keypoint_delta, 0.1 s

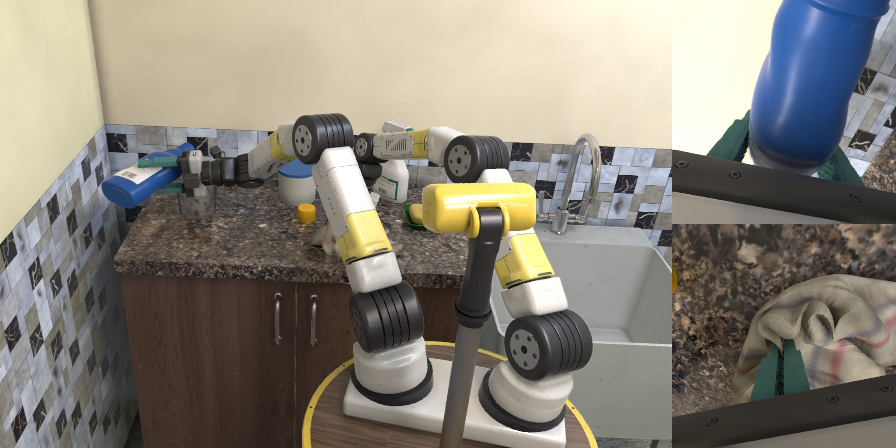R 52 926 1563, -25 97 -6, 94 23 -24, 4. L -448 766 1564, -100 7 -6, 6 99 9, 61. Camera 947, 2 49 87, 100 -4 0

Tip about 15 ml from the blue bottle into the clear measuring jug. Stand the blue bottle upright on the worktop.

R474505511505501500496499503 L500500500499491499500506500
